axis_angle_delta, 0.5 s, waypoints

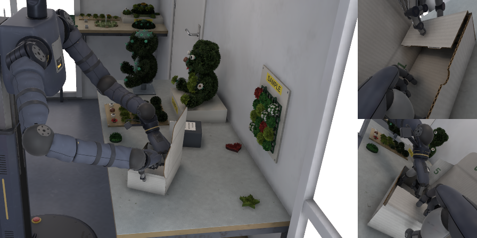R 483 -240 82, 11 31 -94, 29 90 33, 32, tips 15 15 124, 15 79 125, 6 44 74, -10 41 66, -22 40 59. L 513 -93 16, 0 0 -100, -65 76 0, 49, tips 15 -3 124, 14 -89 125, 6 -44 72, -10 -40 65, -21 -40 58. Base. Camera 544 -1702 1038, 2 89 -45, 100 1 7

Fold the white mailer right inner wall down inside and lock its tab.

right position: 0.3 0.0 -1.5; rotation: -0.94 0.34 -0.02 13.3; gripper: 2.4; thumb: 0.0 0.7 0.0; index: 0.0 -0.2 0.0; middle: 0.0 0.0 0.0; ring: 0.0 0.1 0.0; little: 0.0 0.0 0.0
left position: -0.2 0.5 -2.0; rotation: 0.73 0.68 0.04 1.4; gripper: 4.7; thumb: 0.0 -0.2 0.0; index: 0.1 0.0 0.1; middle: 0.0 0.0 0.0; ring: 0.0 0.0 -0.1; little: 0.1 0.0 -0.1
base: 0.0 0.0 0.0
